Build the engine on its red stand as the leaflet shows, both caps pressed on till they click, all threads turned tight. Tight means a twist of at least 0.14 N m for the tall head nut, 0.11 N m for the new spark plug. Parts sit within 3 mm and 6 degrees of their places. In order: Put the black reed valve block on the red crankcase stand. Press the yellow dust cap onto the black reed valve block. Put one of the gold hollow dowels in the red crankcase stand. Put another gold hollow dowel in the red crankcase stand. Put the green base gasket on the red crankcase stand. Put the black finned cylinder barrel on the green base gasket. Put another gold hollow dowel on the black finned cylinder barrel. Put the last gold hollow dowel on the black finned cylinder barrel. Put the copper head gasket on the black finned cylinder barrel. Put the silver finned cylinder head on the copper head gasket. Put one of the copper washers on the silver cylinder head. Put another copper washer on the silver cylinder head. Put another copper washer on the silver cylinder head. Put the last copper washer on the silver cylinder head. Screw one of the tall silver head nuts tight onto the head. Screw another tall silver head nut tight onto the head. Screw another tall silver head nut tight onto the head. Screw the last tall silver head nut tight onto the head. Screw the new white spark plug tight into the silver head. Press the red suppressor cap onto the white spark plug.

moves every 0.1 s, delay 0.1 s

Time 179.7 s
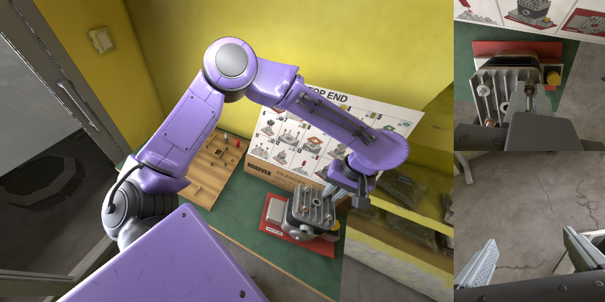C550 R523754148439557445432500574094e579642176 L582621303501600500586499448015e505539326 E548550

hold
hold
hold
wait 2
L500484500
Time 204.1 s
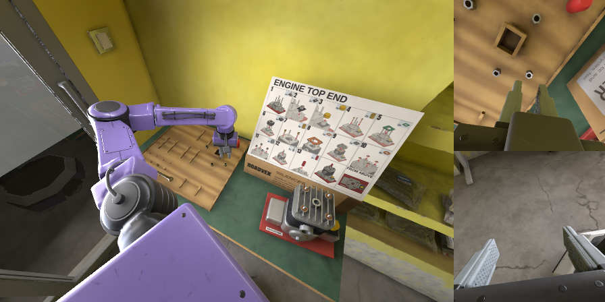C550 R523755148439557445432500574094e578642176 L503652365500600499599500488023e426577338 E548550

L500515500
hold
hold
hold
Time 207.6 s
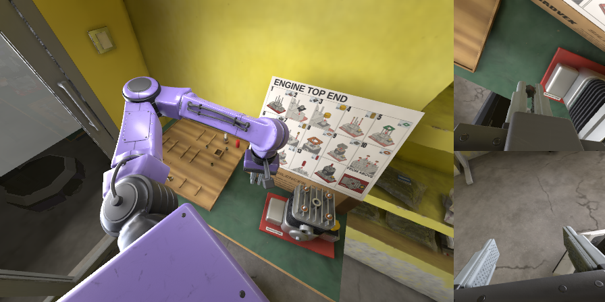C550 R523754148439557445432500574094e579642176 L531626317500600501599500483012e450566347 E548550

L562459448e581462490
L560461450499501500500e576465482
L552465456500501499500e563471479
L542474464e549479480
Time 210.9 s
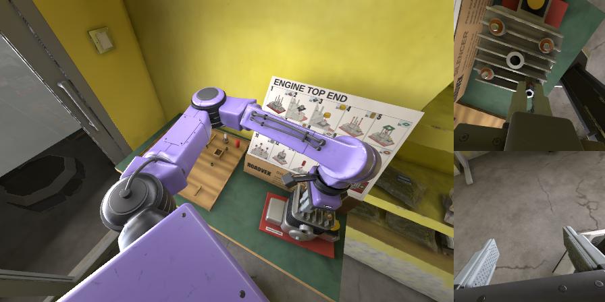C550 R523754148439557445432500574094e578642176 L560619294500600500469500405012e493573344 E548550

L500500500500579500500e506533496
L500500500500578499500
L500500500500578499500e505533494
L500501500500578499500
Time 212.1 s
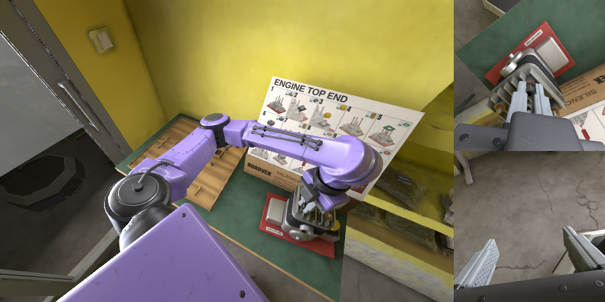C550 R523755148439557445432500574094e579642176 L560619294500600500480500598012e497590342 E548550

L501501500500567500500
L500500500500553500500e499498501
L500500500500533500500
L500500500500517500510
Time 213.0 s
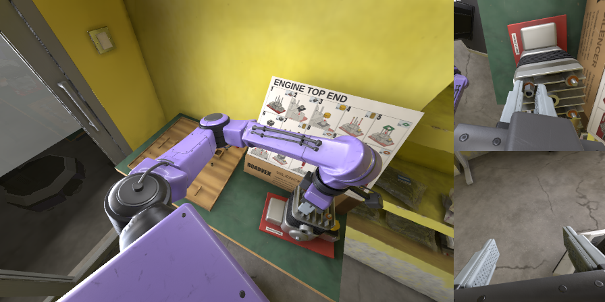C550 R523755148439557445432500574094e578642176 L560619294500600500566500576021e496590342 E548550

L500500500500474500500
L500500500500455500500
L500500500500439500500e495475506
L500500500499428500500
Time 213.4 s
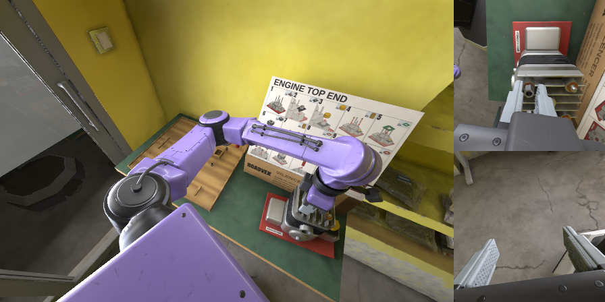C550 R523755148439557445432500574094e578642176 L560619294500600500547500588021e496587343 E548550

L500500500500423500500e496471504
L500499500500422500500
L500499500500422500500e494471503
L500499501500422500500
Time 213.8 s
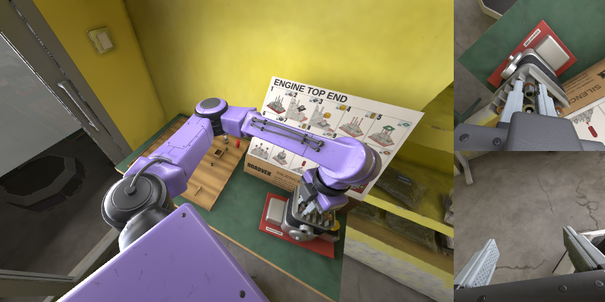C550 R523755148439557445432500574094e578642176 L560619294500600500467500595021e494578344 E548550

L500500500500421499500e495472500
L500500500500421500500
L500500500500421500500e497471497
L500499500500422500500e497471496
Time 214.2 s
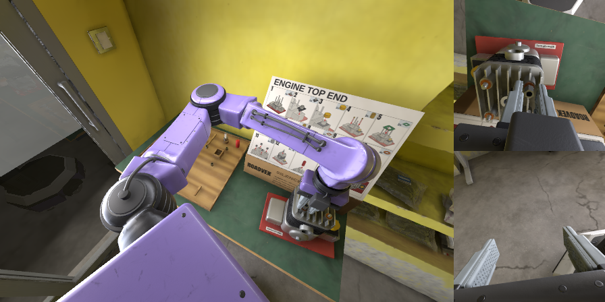C550 R523754148439557445432500574094e579642176 L560619294500600500407500536021e493568344 E548550

L500499500500422500500
L500499500500422500500e497472494
L500499500500421500500
L500500500499421500500e497472492
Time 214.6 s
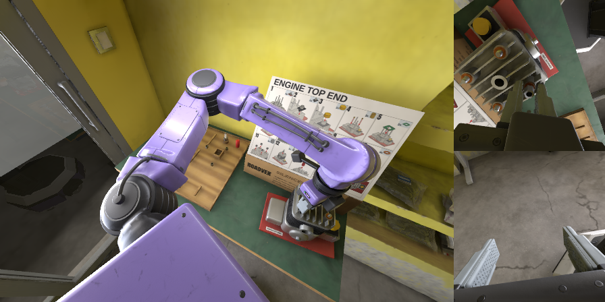C550 R523754148439557445432500574094e579642176 L560619294500600500412500452021e492558343 E548550

L500500500500421500500
L500500500500422500500e498471489
L499499500500422500500
L499500500500422500500e498472486
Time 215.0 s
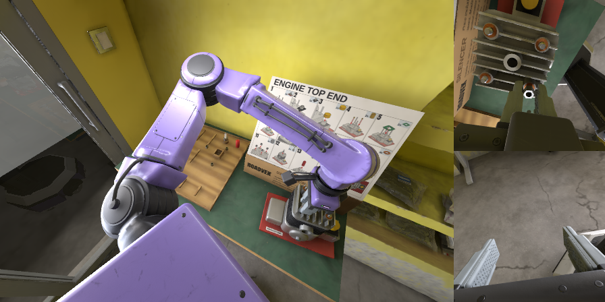C550 R523755148439557445432500574094e579642176 L560619294500600500481500402021e492548339 E548550

L500499501500421500500
L500500500500421500500e499471482
L500499500500423500500
L500500500500434499500e499475482
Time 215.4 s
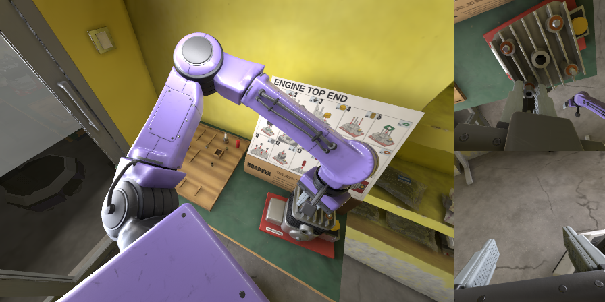C550 R523754148439557445432500574094e579642176 L560619294500600500563501422021e491538334 E548550

L500499500500448499500
L500500501500467500500
hold
L500500500
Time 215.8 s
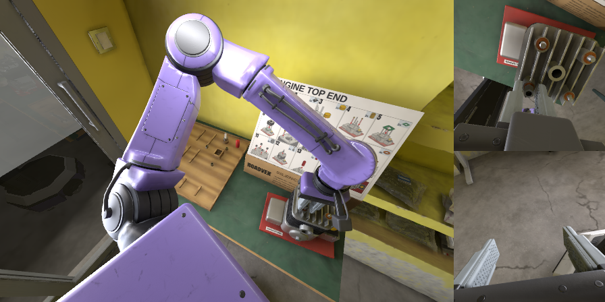C550 R523755148439557445432500574094e579642176 L560619294500600500597500476021e491531329 E548550

hold
hold
hold
hold
hold
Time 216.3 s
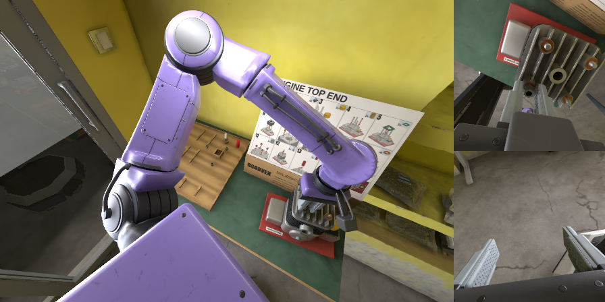C550 R523755148439557445432500574094e578642176 L560619294500600500598500481021e491530328 E548550

L499500500
hold
hold
hold
L500500500500500500479
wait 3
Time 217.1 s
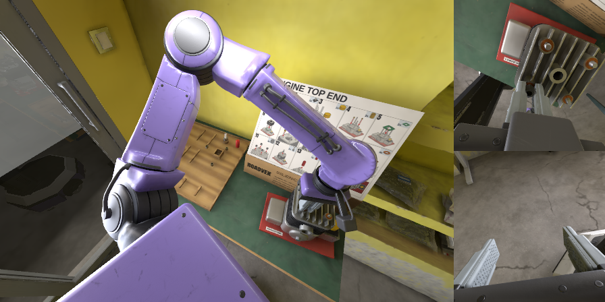C550 R523755148439557445432500574094e578642176 L560619294500600500598500481012e491530328 E548550

L499500500500502500500
L499500500500512500500
L499500500500525500500e499512511
L499500500500544500500
L499500500500560500500e500527521
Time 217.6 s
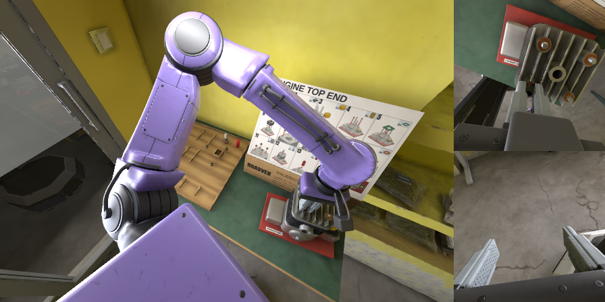C550 R523755148439557445432500574094e578642176 L560619294500600500596500471012e491531329 E548550

L500500500500571500500
L500500500500575500500e500532521
L500500500500576500500
L500500500500577500500e501533517
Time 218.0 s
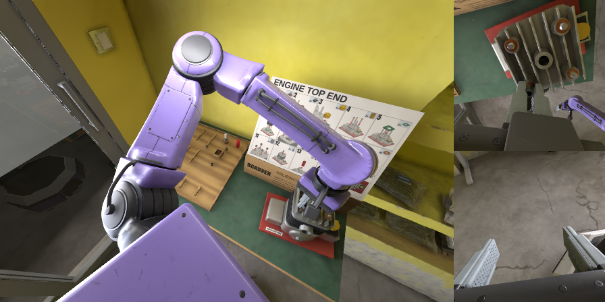C550 R523755148439557445432500574094e578642176 L560619294500600500553500415012e491540335 E548550

L500500500500577500500
L500500500500577500500e501532514
L500500499500577500500
L500500499500577500500e502531510
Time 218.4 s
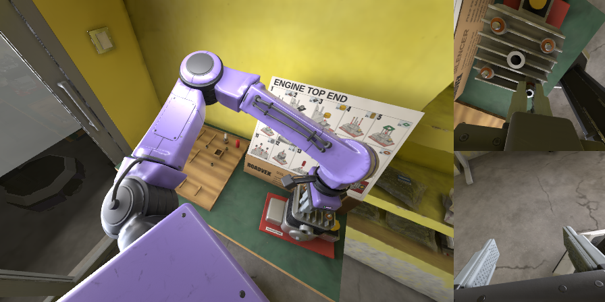C550 R523755148439557445432500574094e578642176 L560619294500600500471500404012e491550340 E548550

L500500499500577500500
L500500499500577500500e503531507
L500500499500577500500
L499500499500577500500e503532505
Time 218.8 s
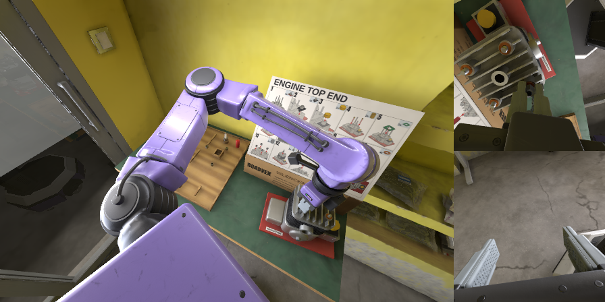C550 R523754148439557445432500574094e578642176 L560619294500600500409500459012e492559343 E548550

L499500499500577500500
L499500499500577500500e503533503
L499500499500577500500
L499500499500577500500e504531500
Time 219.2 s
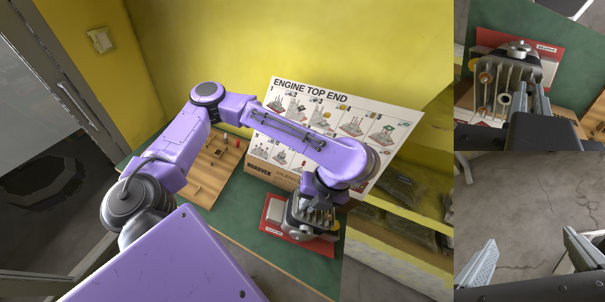C550 R523754148439557445432500574094e578642176 L560619294500600500409500542012e493569344 E548550

L499500499500578500500
L499500499500578500500e505531497
L499500499500578500500
L499500499500575500500e505530495
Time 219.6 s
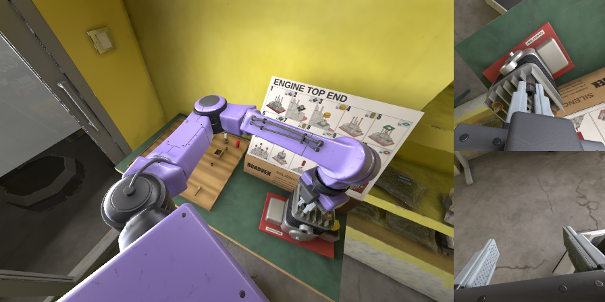C550 R523754148439557445432500574094e578642176 L560619294500600500473500596012e494578344 E548550

L499500499500565501500
L499500500500551501500
L499500500500532500500
L499500500500517500510
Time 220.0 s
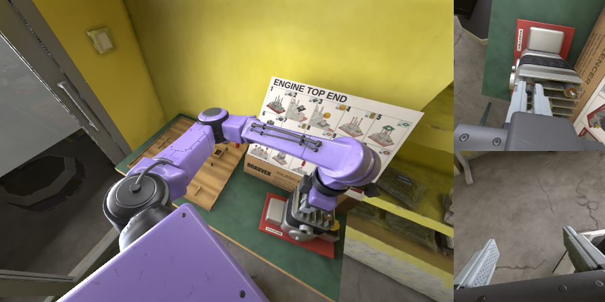C550 R523755148439557445432500574094e578642176 L560620294500600500546500589012e495587343 E548550

L499500500500506500509
L499500500500500501500
L500500500500488501500e501498500
L500500500500474500500
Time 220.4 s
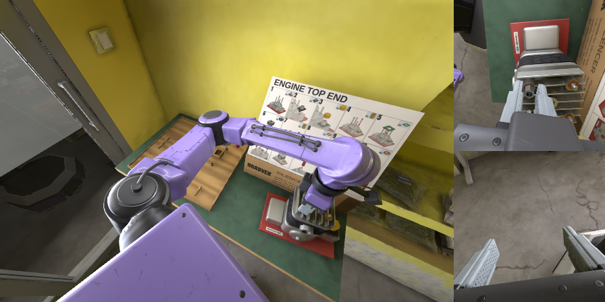C550 R523755148439557445432500574094e578642176 L560620294500600500558500581021e496588343 E548550

L500500499500455500500
L499500500500439500500e494477506
L500500500500428500500
L500500500500423500500e495472504
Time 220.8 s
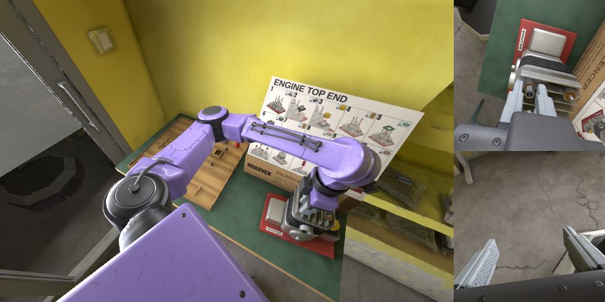C550 R523755148439557445432500574094e578642176 L560620294500600500522500598021e495584343 E548550

L500499500500422500500
L500499500500421499500e496472501
L500499500500421499500
L500500500500421500500e497473499
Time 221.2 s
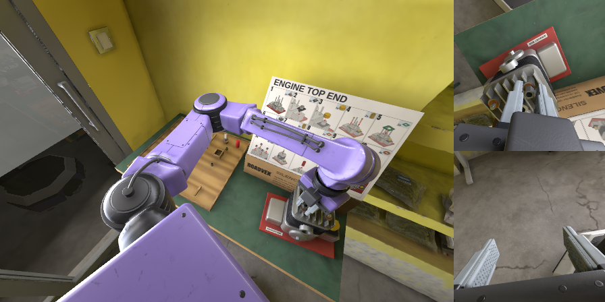C550 R523755148439557445432500574094e578642176 L560620294500600500440500580021e494574344 E548550

L500500501499422500500
L500500500499422500500e496472497
L500499500500422500500
L500499500500422500500e498471494
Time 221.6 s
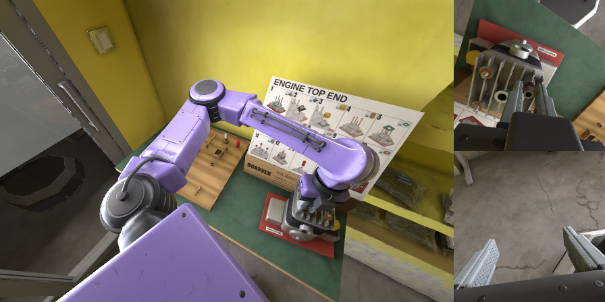C550 R523755148439557445432500574094e578642176 L560620294500600500400500506021e492565344 E548550

L500499500500421500500
L500500500500421500500e497472493
L500500500500421500500
L500500500500422500500e498472490
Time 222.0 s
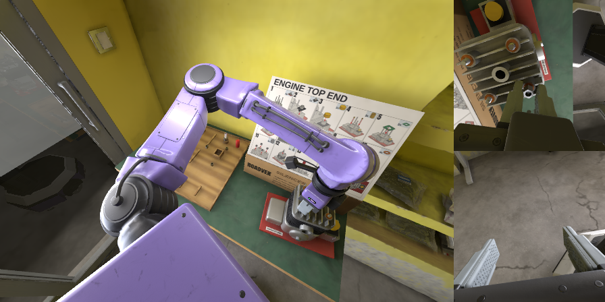C550 R523754148439557445432500574094e579642176 L560619294500600500431500427021e492555342 E548550

L500499500500422500500
L500499500500422500500e498471487
L500499500499421500500
L500500501500421500500e498470483
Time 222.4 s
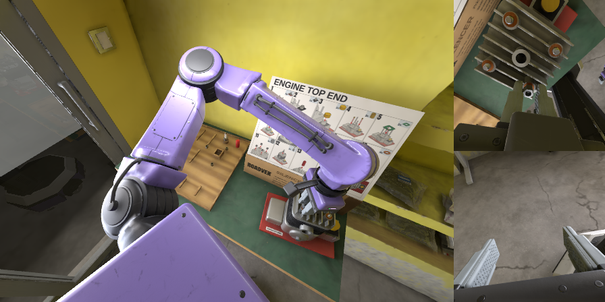C550 R523754148439557445432500574094e579642176 L560619294500600501511501401021e491545338 E548550

L500500501500421500500
L500500500500424500500e499471480
L500499500500434499500
L500499500500448499500
